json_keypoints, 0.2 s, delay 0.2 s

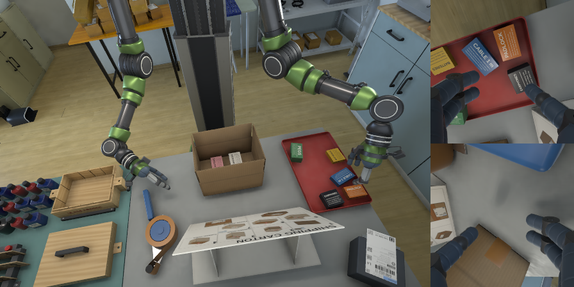R 488 -117 839, 12 63 -77, -63 -55 -55, 60, tips 0 -40 146, 12 38 147, -12 38 146. L 450 575 925, 0 -1 -100, 99 -14 0, 57, tips 0 38 145, 12 -37 146, -12 -36 147. Base. Camera 861 216 1611, -59 -15 -79, -11 99 -11
{"right": {"points": [473.7, -192.7, 930.6, 513.3, -94.8, 860.7, 462.9, -139.0, 816.5], "thumb": [0.0, -39.6, 145.8], "index": [11.5, 38.0, 146.8], "middle": [-11.5, 37.7, 146.4]}, "left": {"points": [450.5, 577.0, 1044.7, 488.0, 569.7, 924.6, 411.8, 580.9, 924.8], "thumb": [0.0, 37.7, 145.5], "index": [11.5, -36.5, 146.5], "middle": [-11.5, -36.3, 146.9]}, "base": [0.0, 0.0, 0.000]}

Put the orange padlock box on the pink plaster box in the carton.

{"right": {"points": [473.9, -192.7, 930.5, 513.5, -94.7, 860.8, 462.8, -139.0, 816.4], "thumb": [0.0, -39.3, 145.8], "index": [11.5, 38.5, 146.7]}, "left": {"points": [461.3, 625.5, 983.9, 498.2, 635.2, 863.8, 423.3, 616.1, 864.1], "thumb": [0.0, 37.9, 145.5], "index": [11.5, -36.7, 146.4], "middle": [-11.5, -36.5, 146.9]}, "base": [-0.1, 0.1, 0.000]}
